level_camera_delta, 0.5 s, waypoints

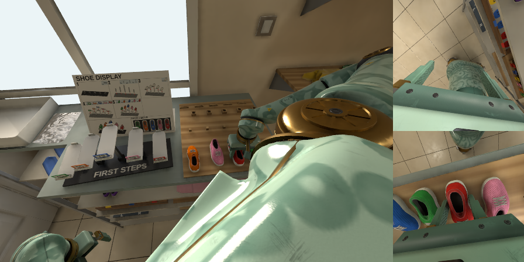R 179 548 338, -1 100 1, -99 -1 -10, 46. L -354 641 5, 0 100 0, 65 0 76, 110. Base. Head -50 49. Camera 1409, 0 76 65, 100 0 0

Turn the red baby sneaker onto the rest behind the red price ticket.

R455443515500545499490 L500500500 B500500500
